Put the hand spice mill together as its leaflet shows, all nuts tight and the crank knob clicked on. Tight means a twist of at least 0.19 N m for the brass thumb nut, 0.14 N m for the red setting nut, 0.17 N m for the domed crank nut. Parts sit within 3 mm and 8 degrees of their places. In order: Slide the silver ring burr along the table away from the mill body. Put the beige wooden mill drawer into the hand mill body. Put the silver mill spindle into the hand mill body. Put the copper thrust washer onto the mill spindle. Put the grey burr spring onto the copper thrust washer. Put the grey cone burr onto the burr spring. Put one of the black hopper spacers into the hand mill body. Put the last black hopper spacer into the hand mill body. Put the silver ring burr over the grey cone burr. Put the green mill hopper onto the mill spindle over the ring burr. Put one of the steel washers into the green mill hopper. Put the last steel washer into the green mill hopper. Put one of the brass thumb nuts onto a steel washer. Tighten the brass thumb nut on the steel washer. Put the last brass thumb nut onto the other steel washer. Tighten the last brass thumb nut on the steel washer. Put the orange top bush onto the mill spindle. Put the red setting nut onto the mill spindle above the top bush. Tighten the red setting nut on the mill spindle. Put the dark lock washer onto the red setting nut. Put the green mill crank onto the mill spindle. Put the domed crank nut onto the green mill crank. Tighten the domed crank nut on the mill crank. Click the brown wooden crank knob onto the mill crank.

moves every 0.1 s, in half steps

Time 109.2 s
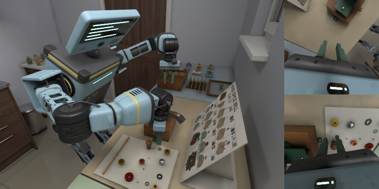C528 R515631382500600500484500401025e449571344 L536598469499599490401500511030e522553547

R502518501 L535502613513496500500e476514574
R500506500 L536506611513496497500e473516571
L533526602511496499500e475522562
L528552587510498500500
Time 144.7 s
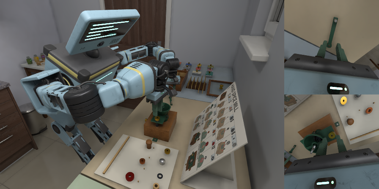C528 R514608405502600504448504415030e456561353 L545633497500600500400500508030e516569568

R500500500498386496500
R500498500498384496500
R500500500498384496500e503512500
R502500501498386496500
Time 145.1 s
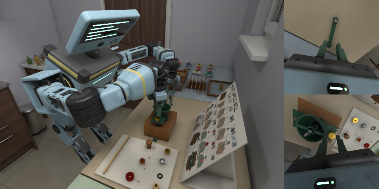C528 R515607405502600504530503405030e456564353 L545632497500600500400500508030e516569568

R500500500498386496500e500504500
R500502500498386496500
R500500500498384493500
R500500500499384494500
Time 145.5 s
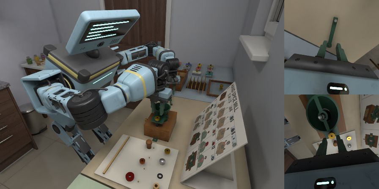C528 R515607405502600504591499459030e457566353 L545632497500600500400500508030e516570568

R500500500498386496500e501504498
R500500500498386496500
R500500500497386495500
R500498500497386495500e503506503
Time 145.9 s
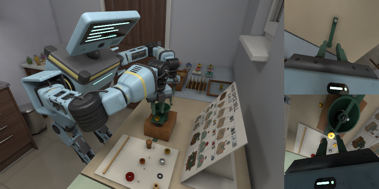C528 R515608405502600504591497541030e457568353 L545632497500600500400500508030e516570568

R500502500498384496500
R500500500498386496500
R500504500498386496500e500506500
R502498501499384494500 Le500502500
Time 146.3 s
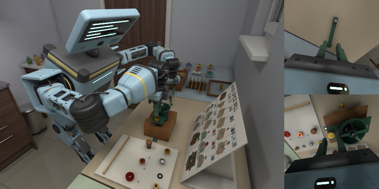C528 R515607405502600504530496595030e458570353 L545632497500600500400500508030e516569568

R500500500498386496500
R498504499498386496500e501510498
R502498501499392494500
R500528500500432497500
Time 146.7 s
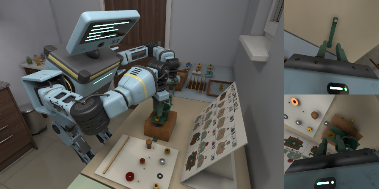C528 R515608405502600504453497588030e458571353 L545632497500600500400500508030e516570568

R500548500498474499500
R498542499
R500522500500500500484
R500508500
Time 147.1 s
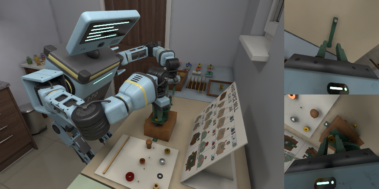C528 R515615405502600504449498586025e458576353 L545632497500600500400500508030e516570568

hold
hold
R500504500500510500500
R500504500500548503500e497496497
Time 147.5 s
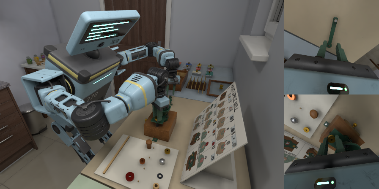C528 R515615405502600504455498589024e458576353 L545632497500600500400500508030e516570568

R500504500502590504500
R500504500502610504500
R500504500503616505500e498496499
R500504500503616505500
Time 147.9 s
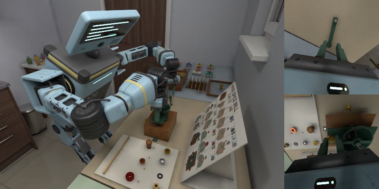C528 R515615405502600504532496595024e458575352 L545632497500600500400500508030e516570568

R500504500503618505500
R500504500502616504500e498496499
R500504500502616504500
R500504500502616504500
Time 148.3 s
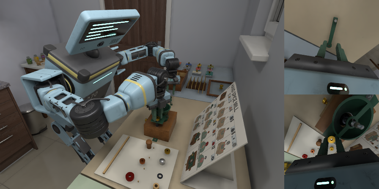C528 R515616405503600503592496539023e457574352 L545632497500600500400500508030e516569568

R500504500503616505500e500494500
R500504500503616505500
R502504501503616505500
R502504501502616507500e500496500
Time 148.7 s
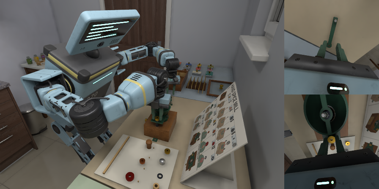C528 R514616405503600503590499457023e457573352 L545632497500600500400500508030e516570568

R502502501503614505500
R502502501503616505500
R502502501503616505500e500490503
R502502501503616505500
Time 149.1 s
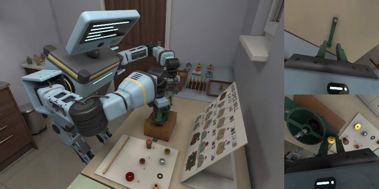C528 R514616405502600503527502404023e457572352 L545632497500600500400500508030e516570568

R502502501503616505500
R502502501503614505500e498496499
R500502500503614505500
R501502498505616504500
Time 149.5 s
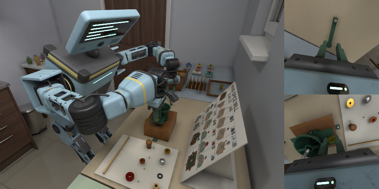C528 R514616405502600503447504416023e457570352 L545632497500600500400500508030e516570568

R501502498502616504500e497494497
R501502498502616504500
R501502498502614504500e497486500
R501502498502616504500
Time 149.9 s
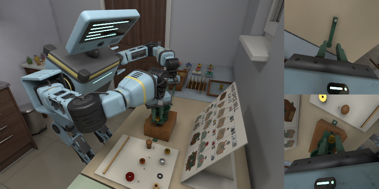C528 R514616405502600503401503484023e456569352 L545632497500600500400500508030e516569568

R501502498502608504510
R500502500502570504507
hold
R500500500500504500500
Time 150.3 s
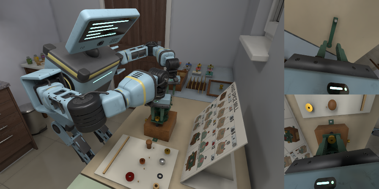C528 R515616405502600504403501526030e456568352 L545632497500600500400500508030e516569568

hold
R500500500
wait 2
R500476500498452499500
R500454500498406496500
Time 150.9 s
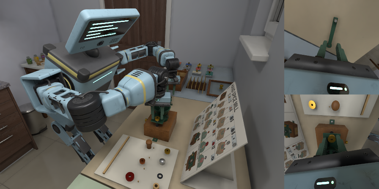C528 R515613405502600503400502503030e456568352 L545632497500600500400500508030e516569568

R502454501499386494500
R500472500498386496500e502490504
R500488500498386496500e502498501
R500496500498386496500e502504501
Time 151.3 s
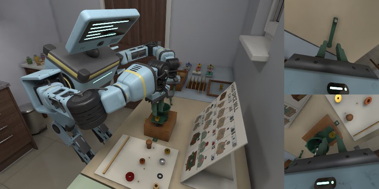C528 R515608405502600504431504427030e457566353 L545633497500600500400500508030e516569568

R498500499498386496500
R500496500498384496500
R500506500498386496500e503508503
R502500501498386496500
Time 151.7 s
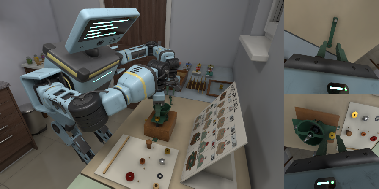C528 R515607405502600504509504400030e457568353 L545632497500600500400500508030e516568568

R500498500497384495500
R498504499498386496500
R500498500499384494500
R500500500498386496500e502500501
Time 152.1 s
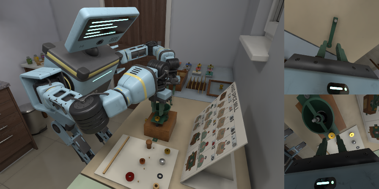C528 R514608405502600504581501441030e457570353 L545632497500600500400500508030e516568568

R500500500497384495500
R500500500497386495500
R500500500498386496500
R500500500498386496500e503502503
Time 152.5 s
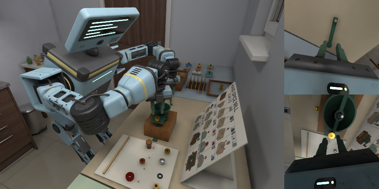C528 R514608405502600504598498521030e458571353 L545632497500600500400500508030e516568568

R502500501498386496500
R500500500499386494500
R500500500499384494500
R500500500498384496500e502498501
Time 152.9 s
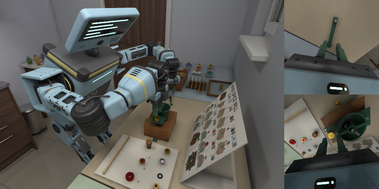C528 R515608405502600504549495587030e458573353 L545632497500600500400500508030e516568568

R500500500498386496500
R500500500497386495500
R500500500498386493500
R500504500498394496500
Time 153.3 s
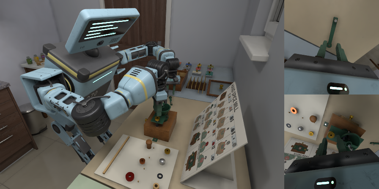C528 R515608405502600504468497595030e458573354 L545632497500600500400500508030e516569568

R500528500498432499500e497512495
R500548500500474500500
R500542500
R500520500501500498484
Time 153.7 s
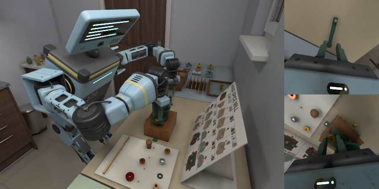C528 R515615405502600504449498586030e458577353 L545632497500600500400500508030e516569568

R500508500
hold
hold
R500502500499510502500
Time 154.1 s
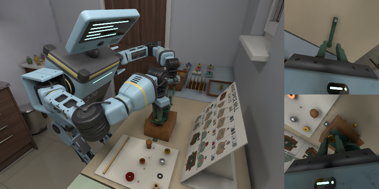C528 R515616405502600504450498586024e458578353 L545632497500600500400500508030e516569568

R500502500500548503500
R500504500502590504500
R500504500502610504500
R500504500503616505500e497496497
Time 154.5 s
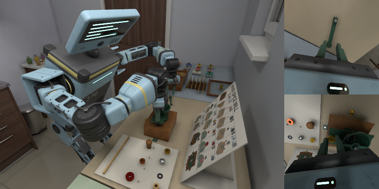C528 R515616405502600503511497599024e458578353 L545632497500600500400500508030e516569568

R500504500503616505500
R500504500502616504500
R500504500502614504500
R500504500503614505500e500498500
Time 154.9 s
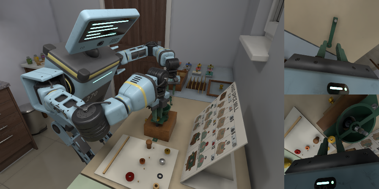C528 R515616405502600504582496557024e458578353 L545632497500600500400500508030e516569568

R500504500503614505500
R500502500502614504500
R502502501501616506500
R502502501501616506500e500496500
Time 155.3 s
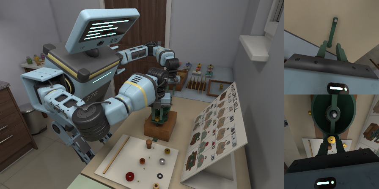C528 R514616405502600503597499476023e458577353 L545632497500600500400500508030e516569568

R500502500502614504500
R500502500502614504500
R500502500503616505500e498498499
R500502500503616505500
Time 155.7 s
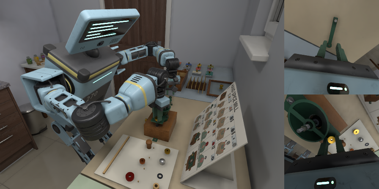C528 R515616405502600503547502412023e458577353 L545632497500600500400500508030e516569568

R500502500503614505500
R500502500503614505500
R500502500505614504500e498496499
R500502500505616504500
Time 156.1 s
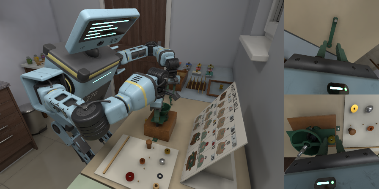C528 R515616405502600503465504406023e458576353 L545632497500600500400500508030e516569568

R500502500505614504500
R500502500503616505500
R500502500503616505500e502496501
R500502500502614504500
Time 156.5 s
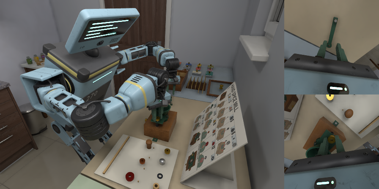C528 R514616405502600504406503465023e457576353 L545632497500600500400500508030e516569568

R500502500502616504500
R500502500502606504500e500496500
R500502500502568504500
R502500501502526501500
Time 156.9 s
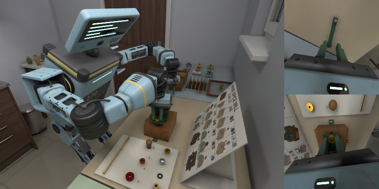C528 R514616405502600503403501525023e457575352 L545632497500600500400500508030e516569568

hold
hold
R502500501500500500510
R500500500500500500507
hold
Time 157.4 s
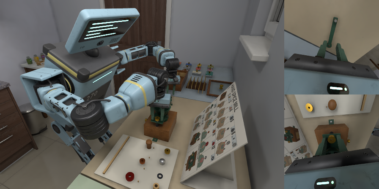C528 R515616405502600503403501525033e457575353 L545632497500600500400500508030e516569568

R500500500
R500496500500492500500
R500476500500454500500
R500456500500410497500
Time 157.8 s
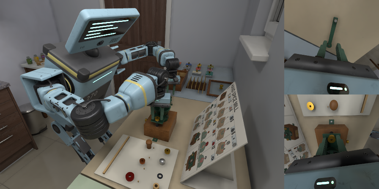C528 R515614405502600504401501512030e458575353 L545632497500600500400500508030e516569568

R500458500498388496500
R500472500498386496500e503484505
R500486500498386496500e500492500
R500496500499386494500
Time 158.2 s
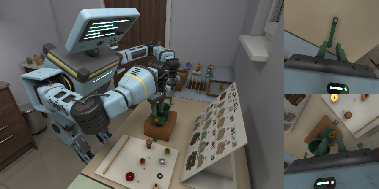C528 R515607405502600504424504435030e458572353 L545632497500600500400500508030e516569568

R500502500498384496500
R502498501497386495500e502498504
R500502500497384495500
R500500500498384496500
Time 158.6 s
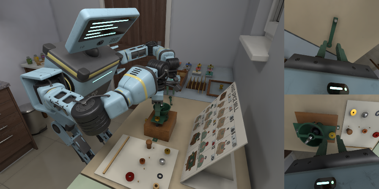C528 R515607405503600503499503400030e458572354 L545632497501600499400501508030e516568568

R498504499498386496500e502500501
R500500500498386496500e497480497
R500498500498386496500
R500500500498386496500e500496500
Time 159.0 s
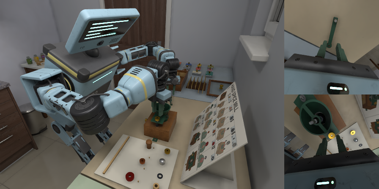C528 R514608405502600504574501432030e458571353 L545633497500600500400500508030e516569568

R502498501499384494500
R500500500498384496500
R500500500498386496500
R500500500497386495500e500502500
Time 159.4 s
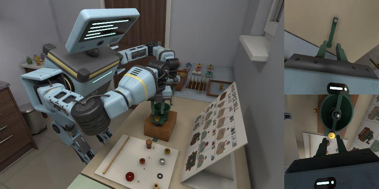C528 R515608405502600504599498511030e458573354 L545632497500600500400500508030e516569568

R500500500498386493500
R500500500498384496500
R500500500498384496500e502500501
R500500500498386496500
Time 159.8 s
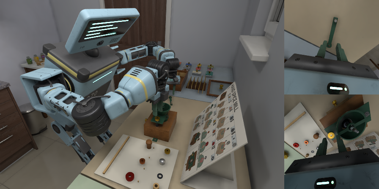C528 R515608405502600504558496582030e458573354 L545633497500600500400500508030e516569568

R498500499498386496500
R500500500498384496500
R500500500499386494500e502502501
R500506500499394494500
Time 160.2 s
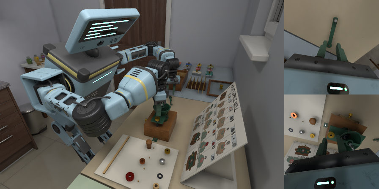C528 R515608405502600504477497597030e458574354 L545632497500600500400500508030e516569568

R500528500500432497500
R500548500
R500542500500496500500
R500522500498500499484
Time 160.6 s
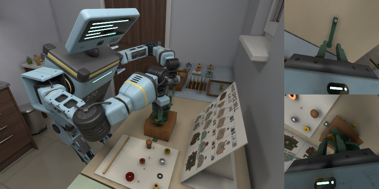C528 R515615405502600504449497586030e458578353 L545633497500600500400500508030e516569568

R500508500
hold
hold
R500502500502508501500
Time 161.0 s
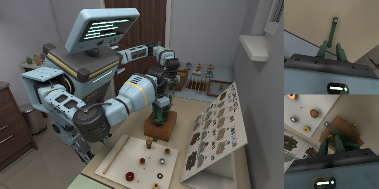C528 R515616405502600503449498586023e458579353 L545632497500600500400500508030e516569568

R500502500502546501500e500496500
R500502500502586504500
R500502500503608505500
R500502500503612505500e502500501
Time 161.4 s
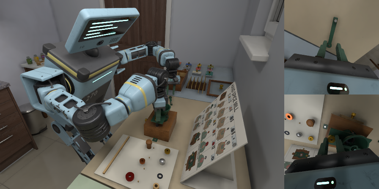C528 R515616405502600503500497600023e458579353 L545632497500600500400500508030e516568568

R500502500503610505500
R500502500503612505500
R500502500502610504500e502498501
R500502500502612504500
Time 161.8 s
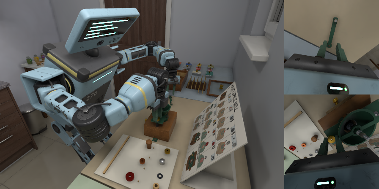C528 R515616405502600504573496569023e458578353 L545632497500600500400500508030e516569568

R500502500503612505500
R500502500503612505500e502498501
R502502501502612507500
R502502501501612506500
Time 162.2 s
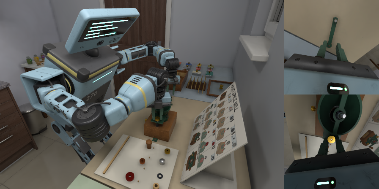C528 R514616404502600504600498494023e458578353 L545632497500600500400500508030e516569568

R502502501502612504500e502498501
R502502501502610504500
R502502501503610505500
R502502501503612505500e500500500
